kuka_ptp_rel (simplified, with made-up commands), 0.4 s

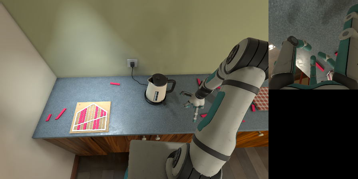R joints 26 42 113 3 24 47, 490 -203 68, 2 1 -100, 25 -97 -1, 27, tips 0 -21 133, 112 -36 130, 12 18 133, -13 17 132, -113 -36 129. Torso joints 868. Base. Camera 16 189 905, 59 3 -81, 6 -100 0

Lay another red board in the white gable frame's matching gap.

PTP_REL {A1 3.57, A2 11.28, A3 -21.84, A4 -0.83, A5 10.74, A6 -3.30}
